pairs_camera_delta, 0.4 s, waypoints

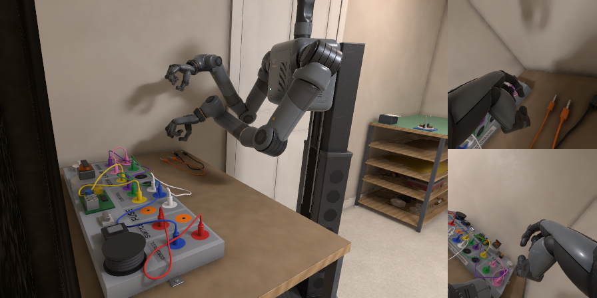R -202 -251 1098, -35 92 -20, -50 -36 -79, 9, tips 17 29 108, 26 64 109, 6 44 75, -13 40 67. L -207 -39 1160, -34 92 19, 91 28 30, 9, tips 18 -28 107, 26 -64 109, 6 -44 75, -13 -40 67. Base. Camera 408, 4 -96 -28

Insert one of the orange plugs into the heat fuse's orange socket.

R: position x=+0 y=+0 z=+0 grip=+1 thumb thumb_x=+0 thumb_y=+0 thumb_z=+0 index index_x=+0 index_y=+0 index_z=+1 middle middle_x=+0 middle_y=+0 middle_z=+0 ring ring_x=+0 ring_y=+0 ring_z=+0 | L: position x=+0 y=+25 z=+29 rotation rx=+17.9 ry=-18.9 rz=-9.3 thumb thumb_x=+0 thumb_y=+0 thumb_z=+0 index index_x=+0 index_y=+0 index_z=+0 middle middle_x=+0 middle_y=+0 middle_z=+0 ring ring_x=+0 ring_y=+0 ring_z=+0 | base forward=+0 left=+0 turn_left=+0.0
